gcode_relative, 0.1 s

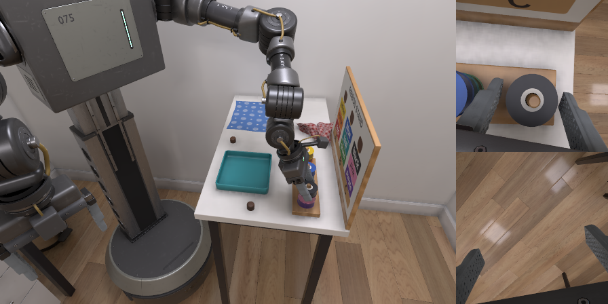R 484 -315 1048, 0 0 -100, 0 100 0, 110. L 655 230 861, 42 18 -89, 41 -91 0, 62. Base. Camera 878 -301 1451, -55 54 -63, 73 68 -6

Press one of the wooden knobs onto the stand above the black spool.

T2 G91 G1 X0.0 Y-0.1 Z3.5
